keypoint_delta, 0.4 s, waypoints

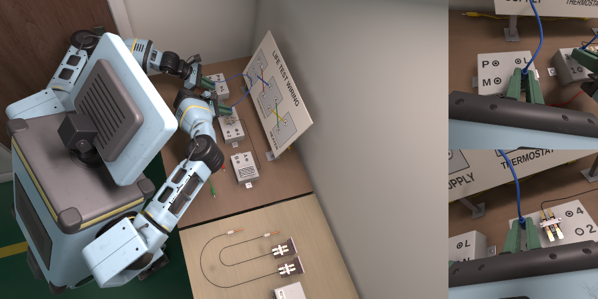R 65 1104 710, 82 55 16, 19 1 -98, 11. L -6 1102 833, 80 59 -5, -7 1 -100, 10. Base. Camera 1169, 4 90 43, 100 -4 0

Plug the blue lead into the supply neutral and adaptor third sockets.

R503517500498504489494503510 L503517501498503509496503489
